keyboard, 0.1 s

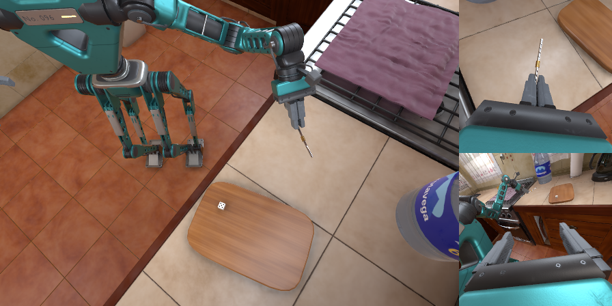R -550 433 317, 94 34 -6, -11 13 -99, 94. L 144 591 326, 20 77 -61, -96 3 -27, 7. Camera 667, -6 92 38, 100 7 0

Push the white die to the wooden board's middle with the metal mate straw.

L> a10 r6 s8 i1 e3 l2 x6
